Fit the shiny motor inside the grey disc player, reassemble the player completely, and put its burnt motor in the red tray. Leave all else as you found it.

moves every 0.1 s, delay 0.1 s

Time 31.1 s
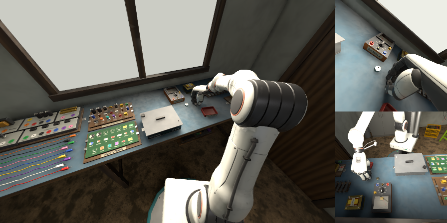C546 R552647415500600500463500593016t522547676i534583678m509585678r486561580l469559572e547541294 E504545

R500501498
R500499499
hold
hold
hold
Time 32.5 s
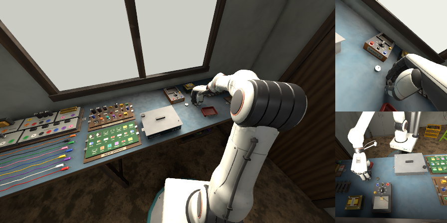C546 R552647415500600500463500593019t521545676i534585678m509586678r486561580l469559572e547541294 E504545

R500492499i500507500r500499502l501498505
R499484498t500498500r500497509l500498504
R491478495r500498506l501498508
R481476491l501499505
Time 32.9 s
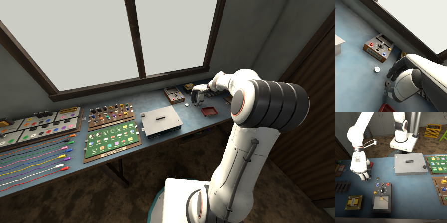C546 R552644415500600500463500593030t521541676i534592678m509592678r486559583l469557576e547541293 E504545

R470476486500500500500r500500503l501500504
R461479482l501500503
R456483480r500500503
R455486479t500499500r500500503l500500502
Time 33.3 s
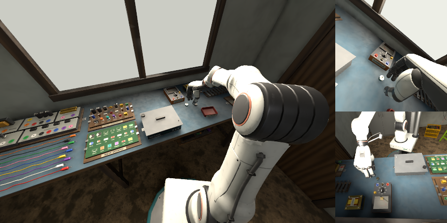C546 R539634409500600500464500593030t521541676i534592678m509592678r486558589l470556582e542537284 E504545

R455488479r500500503l500499502
R454489479
R453490478500500501500r500499502
R453491478
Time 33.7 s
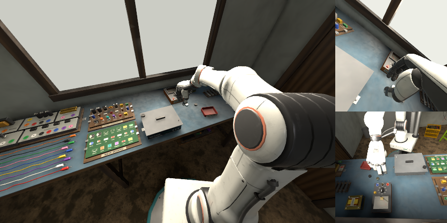C546 R520629400501600500464500593031t521540676i534592678m509592678r486558593l470555585e538534273 E504545

R454492478
R454493478
R453493478
R453494478
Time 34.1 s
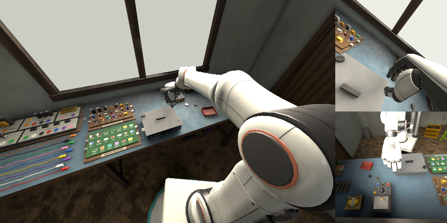C546 R499626391501600501464499593031t521540676i534592678m509592678r486557594l470555585e536533265 E504545

R454494479
R454495479
R456496479
R460496481
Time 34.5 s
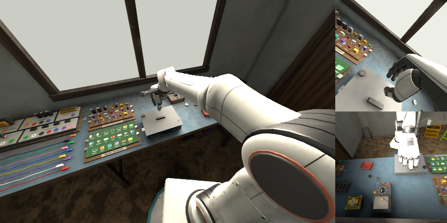C546 R478624382501600501464499593031t521540676i534592678m509592678r486557594l470555585e536532262 E504545

R467497484
R473498487
R481501491
R490503494499500501500
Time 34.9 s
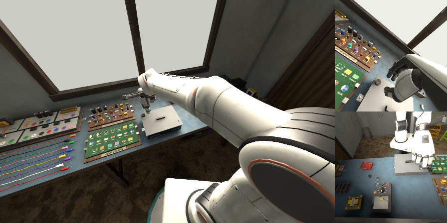C546 R463622375501600501464499593031t521540676i534592678m509592678r486557594l470555585e535532262 E504545

R496502497
hold
hold
hold
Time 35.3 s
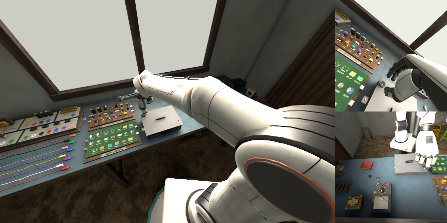C546 R460623374500600500464500593031t521540676i534592678m509592678r486557594l470555585e534533263 E504545

hold
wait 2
R502500499
hold
R502499500
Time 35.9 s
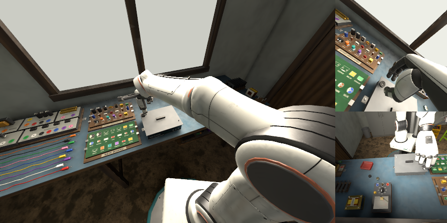C546 R460624373500600500464500593031t521540676i534592678m509592678r486557594l470555585e534533263 E504545

hold
hold
R497505498
R493510497
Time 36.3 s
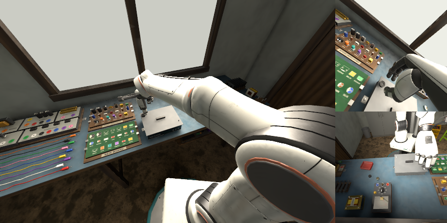C546 R460624374500600500464500593031t521540676i534592678m509592678r486557594l470555585e534533263 E504545

R494513497
R497513498
R499511499
R500508499
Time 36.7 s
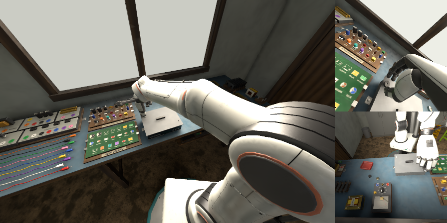C546 R458630373500600500464500593031t521540676i534592678m509592678r486557594l470555585e533533264 E504545

R501506499
R502505500
R501502500
Rt500501500
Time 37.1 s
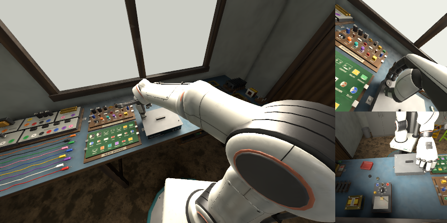C546 R457632373500600500464500593031t521540676i534592678m509592678r486557594l470555585e532533265 E504545

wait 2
R501499500
R500498500
R496498500
R493498502
R504499510
R518499516
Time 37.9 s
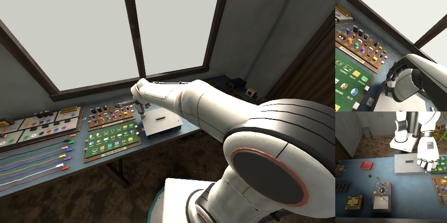C546 R456632373500600500464500593031t521540676i534592678m509592678r486557594l470555585e531533266 E504545

R524499508
R520499495t498505499
R509499484
R498499480
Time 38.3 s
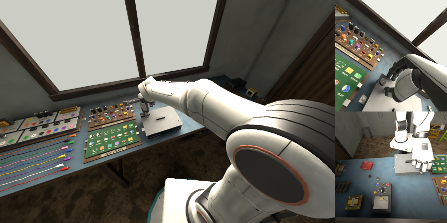C546 R463632375500600500464500593031t521540677i534592678m509592678r486557594l470555585e533533265 E504545

R483499481
R471500485
R471501494i499493499
R479501504
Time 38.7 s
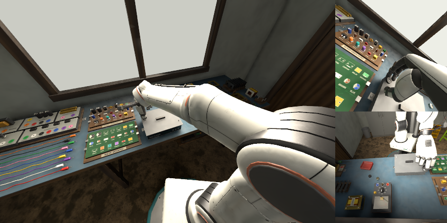C546 R457631369500600501465499594033t521541676i534594678m508596679r486557594l470555585e533533263 E504545

R492501514i500499500m500496499
R504499520i500501500m500499500
R519499518
R530499513m500501500
